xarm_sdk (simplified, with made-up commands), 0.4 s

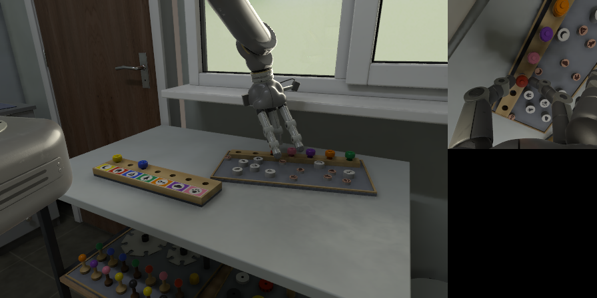R 718 -263 69, 9 -18 -98, -90 -44 0, 25, tips 0 -26 176, 30 125 157, 0 22 178, -30 124 157. Base. Camera -116 -360 351, 90 27 -35, 28 -96 -2
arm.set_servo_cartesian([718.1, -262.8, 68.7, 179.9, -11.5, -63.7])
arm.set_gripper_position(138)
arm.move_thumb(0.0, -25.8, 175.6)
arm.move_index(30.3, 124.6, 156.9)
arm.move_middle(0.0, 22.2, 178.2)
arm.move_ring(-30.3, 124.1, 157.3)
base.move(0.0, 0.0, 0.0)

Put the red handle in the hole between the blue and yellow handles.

arm.set_servo_cartesian([689.1, -200.1, 85.5, 180.0, -11.5, -64.5])
arm.set_gripper_position(32)
arm.move_thumb(0.0, -10.8, 170.5)
arm.move_index(30.3, 112.8, 166.4)
arm.move_middle(0.0, 0.8, 169.2)
arm.move_ring(-30.3, 112.0, 166.6)
base.move(-0.2, 0.0, 0.0)
